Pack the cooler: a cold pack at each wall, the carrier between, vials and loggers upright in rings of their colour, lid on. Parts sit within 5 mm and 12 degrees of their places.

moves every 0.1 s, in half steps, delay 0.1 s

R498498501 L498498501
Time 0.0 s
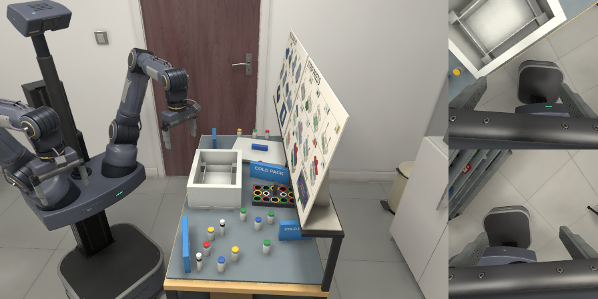C532 R380648427500600500432500427110e307587455 L458644493500600500432500427110e416588559

B502499504
B506498513
R500500500 L500500500 B513497525
B520495537
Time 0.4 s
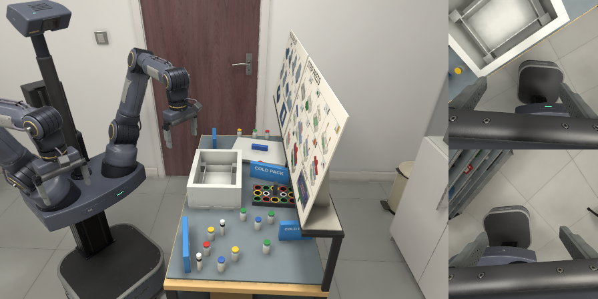C532 R385648427500600500435500424110e312587452 L461643496500600500435500424110e417588559

B525493548
B530492559
B533492565
B536492571
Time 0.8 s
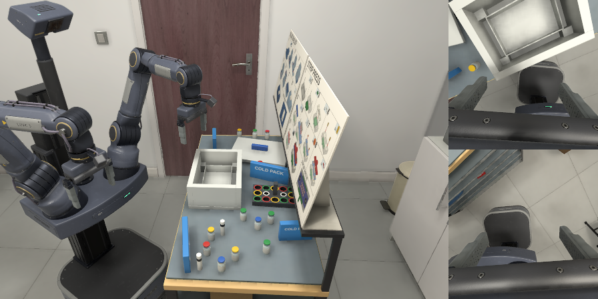C532 R406648425500600500446500416110e326587441 L471644504500600500446500416110e418588561

B538491575
B540491577
B538491574
B537491572
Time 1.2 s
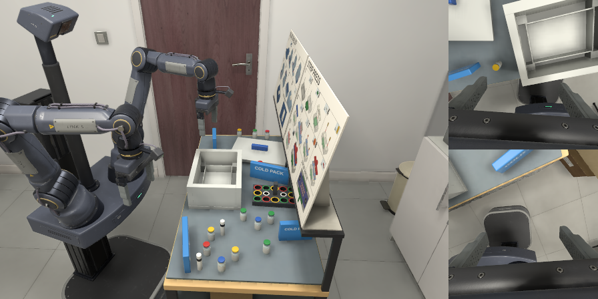C532 R439648429500600500466500406110e356587427 L484644520500600500466500406110e419588564

B534492566
B530493558
B525494550
B520495540
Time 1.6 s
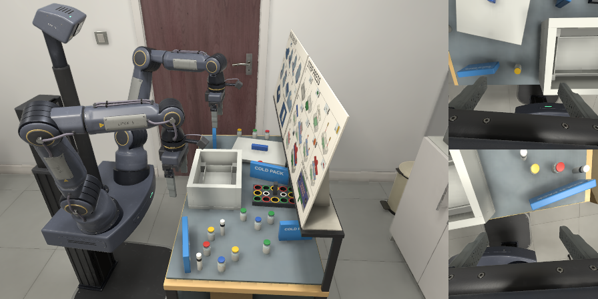C532 R467648439500600500487500401110e391587420 L492644538500600500487500401110e419588568

B514496527
B507497514
hold
hold
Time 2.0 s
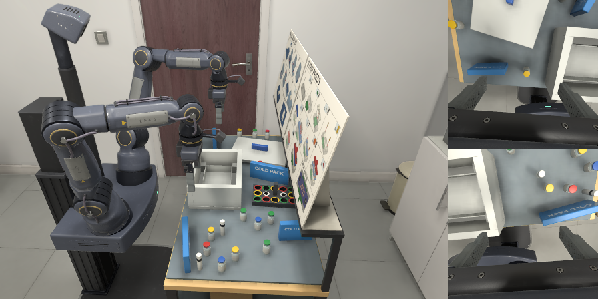C532 R474648442500600500492500400110e399587419 L494644543500600500492500400110e419587568

hold
hold
hold
hold
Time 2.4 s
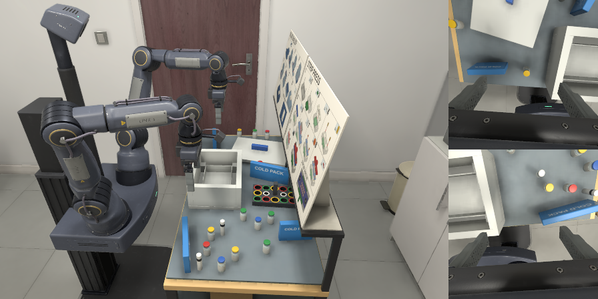C532 R474648442500600500492500400110e399587419 L494644543500600500492500400110e419588568

hold
R496502493500514500460 L496510509500514500460
R494506484500526500460 L491520518500528500460
R492508482500530500460 L490524522500534500460
R491508479500534500500 L490524522500536500500
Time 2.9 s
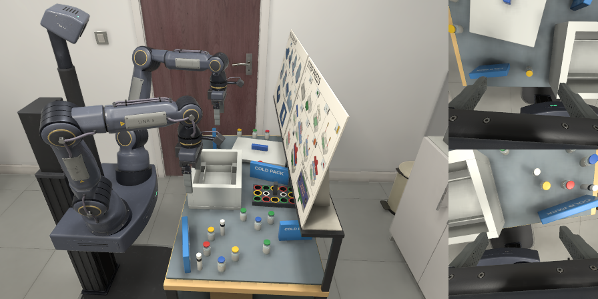C532 R473649440500600500480500402110e397587419 L493647545500600500479500402110e418588570

R493506480500534500500 L490524522500534500500
R493506480500534500460 L490524522500534498460
R491508479500534500460 L490526524500536498460
R491508479500534500464 L490526522500536500464
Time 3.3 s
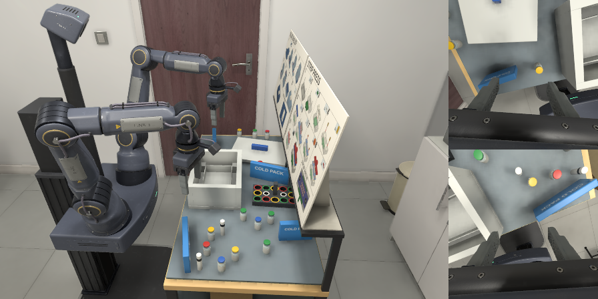C532 R472651436500600500455500410070e395587418 L491652550500600500454500411070e415587572

R493508480500532500500 L490524522500536500500
R492508482500532500500 L490524522500536500500
R492506482498532500500 L490524522500534500500
R493506480498534500500 L490526522500534500500
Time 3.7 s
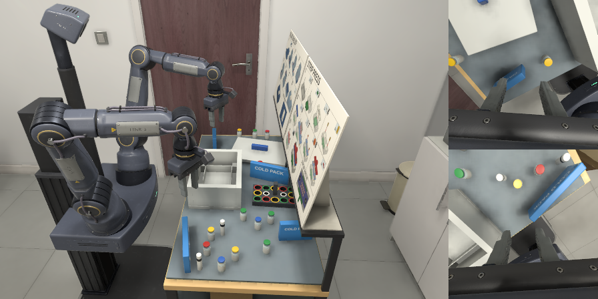C532 R470653432499600500435500424034e393587418 L489658555500600500431500427036e414588573

R491508479500534500500 L490526524500536500500
R491508479500534498500 L492524523500536498500
R493508480500532498500 L490524522500534498500
R493508480500532500500 L490526522500534500500
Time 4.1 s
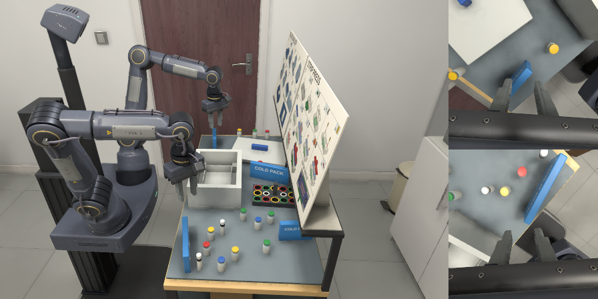C532 R469655427500600500418500443034e391587418 L488664560500600500415500448034e412588574

R492508482500534500500 L490526522500536500500
R490506481500534500500 L490526522500536500500
R491506479500534500500 L490524522500536500500
R493508480500534500500 L490524522500536500500
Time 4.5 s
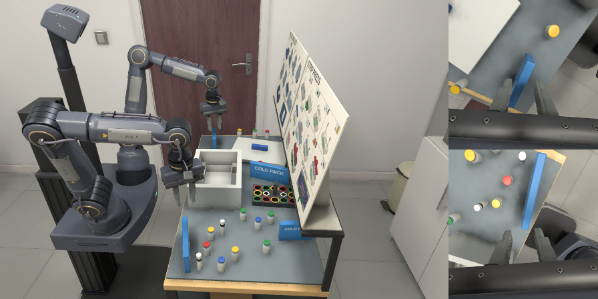C532 R467656423500600500406500466034e390587418 L486670565500600500404500473034e412588575

R492508482500530500500 L493524521500534498500
R492506484500526500500 L493520521500530498500
R495502488500518500500 L493512513500518500500
hold
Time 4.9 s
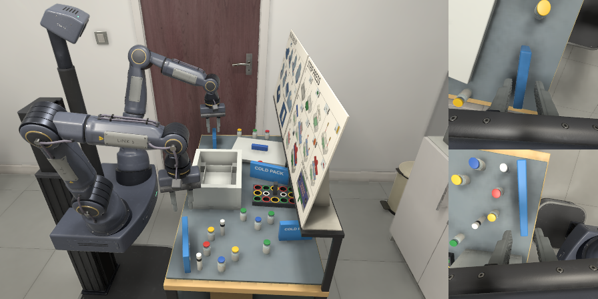C532 R466658419500600500401500487034e389587418 L485675569500600500400500496034e412588576

hold
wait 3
R496498501 L498496500
hold
hold
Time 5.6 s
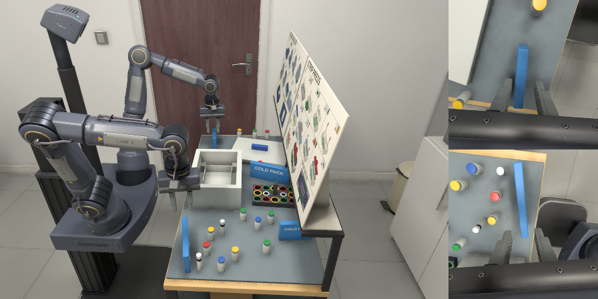C532 R466658419500600500401500488034e389587418 L485675569500600500400500497034e412588576

hold
L503512497
L505522495
L503516497
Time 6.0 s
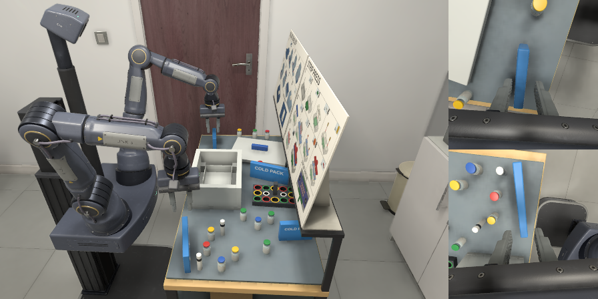C532 R466658419500600500401500488034e389587418 L485677569500600500400500497034e413589576

hold
hold
L498498500502502500466
hold
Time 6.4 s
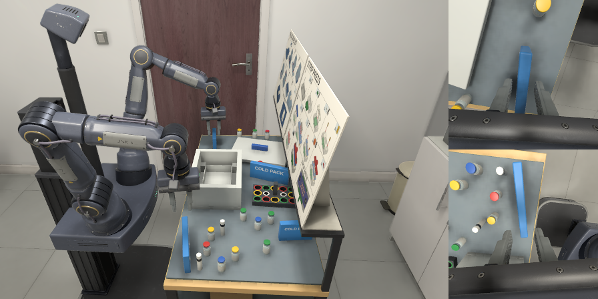C532 R466658419500600500401500488034e389587418 L486678569500600500400500497034e414589576

L500500500500500500500
hold
hold
hold
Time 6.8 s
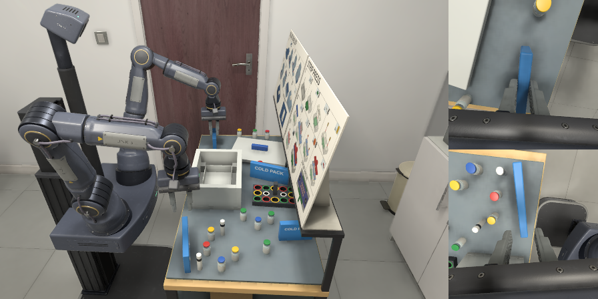C532 R466658419500600500401500488034e389587418 L486678569500600500400500497017e414589576

L499496498500498498500
L499482487500490498500
L500464473500480500500
L501458461500470500500
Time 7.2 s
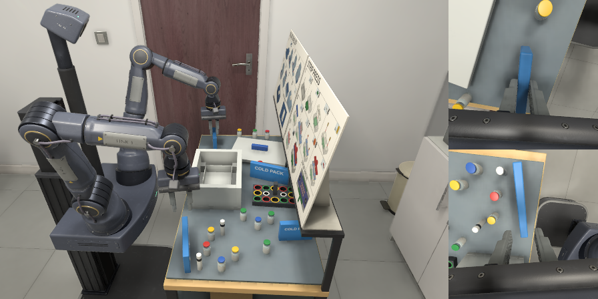C532 R466658419500600500401500488034e389587418 L486674566500600500401500489017e413588576

L503458453500466500500
L504460450498464500500
L504462450498462500500
L502464451500462500500
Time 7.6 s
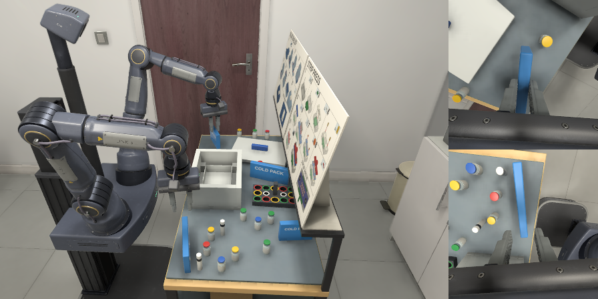C532 R466658419500600500401500488034e389587418 L487666555500600500407500463017e413588574

L504462451500462500500
L504462451500462500500
L504462450498462500500
L504464450498462500500
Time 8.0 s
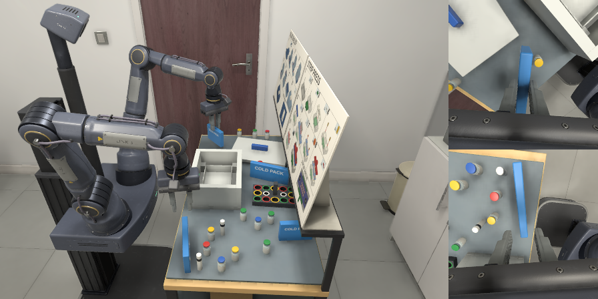C532 R466658419500600500401500488034e389587418 L488658544501600500421500438017e415587572

L504468451500464500500
L502470451500464500500
L504474451500462500500
L504476451500462500500
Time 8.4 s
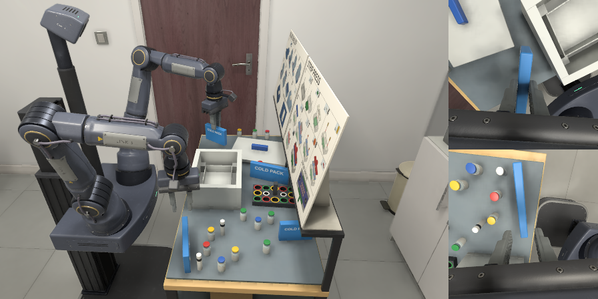C532 R466658419500600500401500488034e389587418 L489651534500600500442500419017e419587568

L503480453500464500500
L503486453498462500500
L504490451498462500500
L504494450500462500500
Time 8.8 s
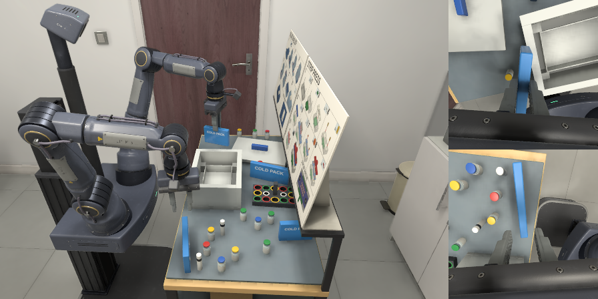C532 R466658419500600500401500488034e389587418 L491648523500600500467500406017e423588563

L502500451500464500500
L502506457498468500500
L502510466498472500500
L500508482500484500500
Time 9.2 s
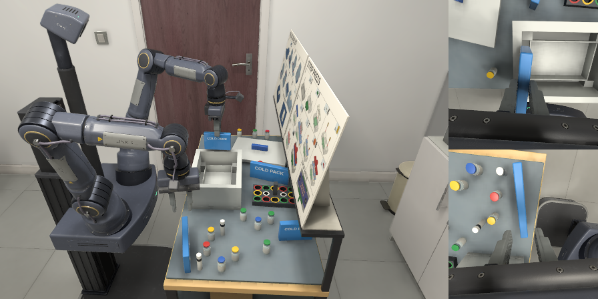C532 R466658419500600500401500488034e389587418 L492650514500600500491500400017e427588558

hold
L498498501
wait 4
L497498503
hold
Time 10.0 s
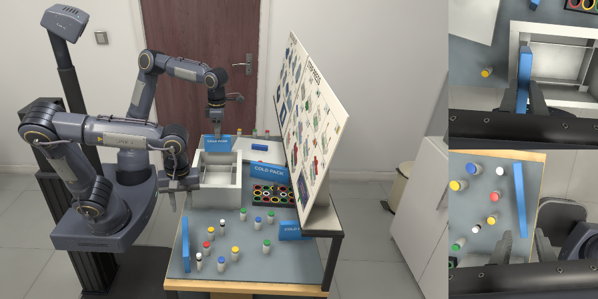C532 R466658419500600500401500488034e389587418 L492650513500600500493500400017e427588558

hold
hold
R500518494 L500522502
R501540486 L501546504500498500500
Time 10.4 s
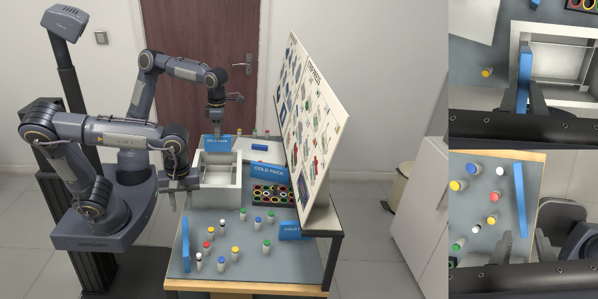C532 R466659418500600500401500488034e389587418 L492652513500600500493500400017e427588558

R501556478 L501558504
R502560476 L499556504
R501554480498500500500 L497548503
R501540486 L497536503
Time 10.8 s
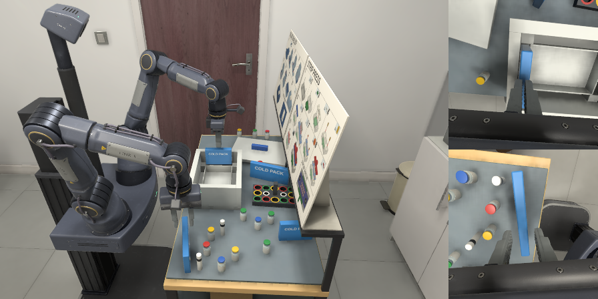C532 R467672413500600500401500488034e393587417 L492664514500600500494500400000e429589558

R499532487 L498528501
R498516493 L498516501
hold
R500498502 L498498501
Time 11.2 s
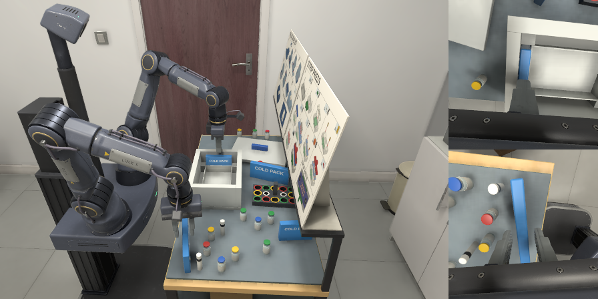C532 R467676412500600500401500488034e395587417 L492668514500600500494500400000e430589558

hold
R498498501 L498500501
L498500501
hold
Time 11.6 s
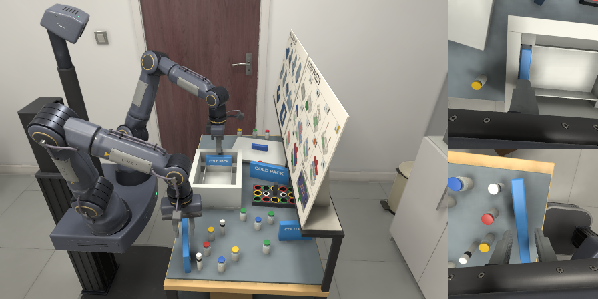C532 R467676412500600500401500488034e395587417 L492668514500600500494500400000e430589558

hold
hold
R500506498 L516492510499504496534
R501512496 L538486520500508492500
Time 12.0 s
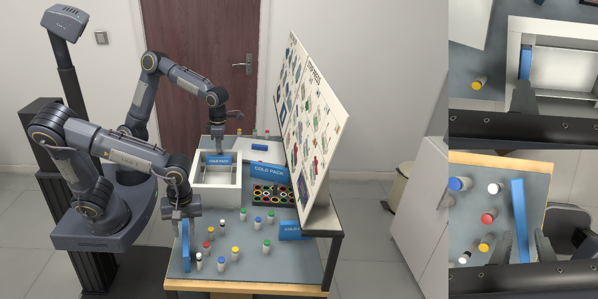C532 R467677411500600500401500488034e395587417 L493667515501600500493500400000e430589558

R500510498 L563486530499512489500
L581492539498516485500
L590500543498518483500
L590506543498518483500
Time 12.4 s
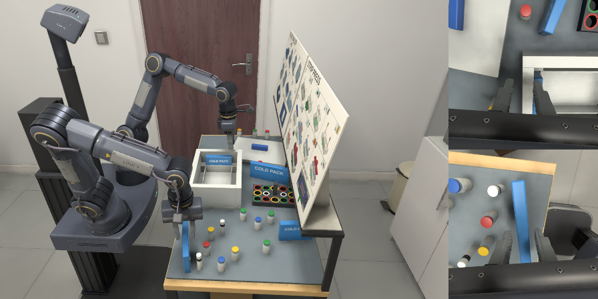C532 R467678411500600500401500488034e396587417 L510666522511599498481500402034e435592559

L590512543496518483500
L590516543494518482500
L587522540494518482500
L582524537496516483500
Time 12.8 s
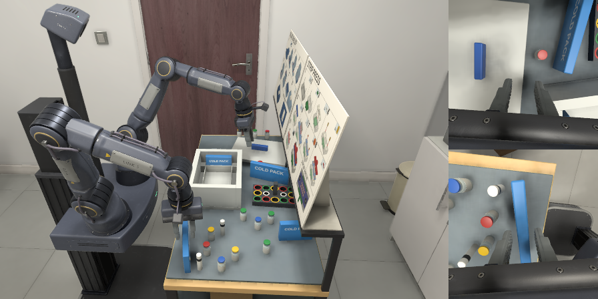C532 R467678411500600500401500488034e396587417 L530670531522597492468500405034e444598561

L566520531497512487500
L544514521496508491500
L522506512498506493500
L505500503
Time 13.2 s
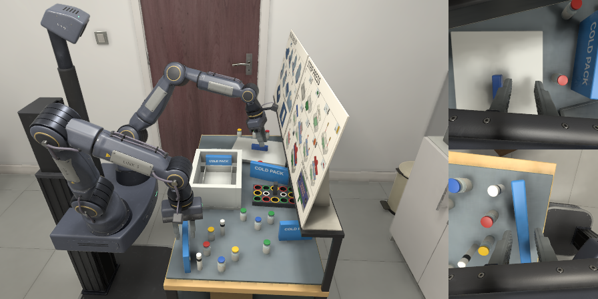C532 R467678411500600500401500488034e396587417 L541673536528595488461500408034e450603563

hold
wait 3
R498498500500500500466
hold
hold
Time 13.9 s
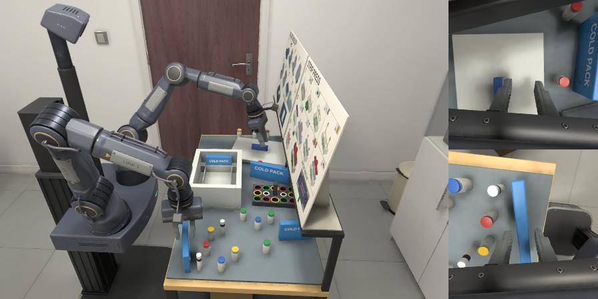C532 R467678411500600500401500488034e396587417 L541673536529595488461500408034e450603563

hold
hold
hold
R499488506
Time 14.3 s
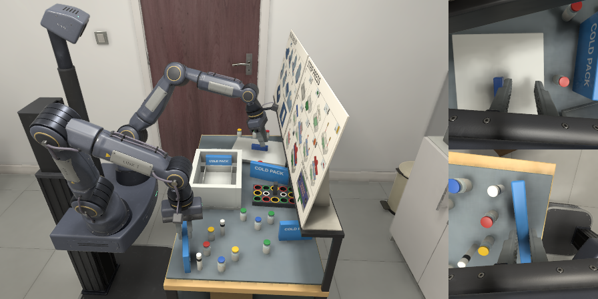C532 R467678411500600500401500488017e396587417 L541673536529595488461500408034e450603563

R500466516
R502442533500502498500
R503426552500504500500
R502420566500504500500
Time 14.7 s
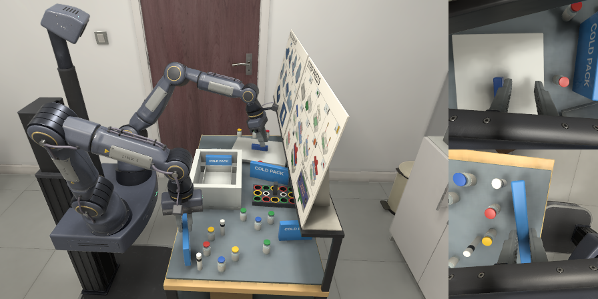C532 R468669416500600500401500489017e392587417 L541673536529595488461500408034e450603563

R503420577500504500500
R505430580500506500500
R507438586500506500500
R505452594502506500500
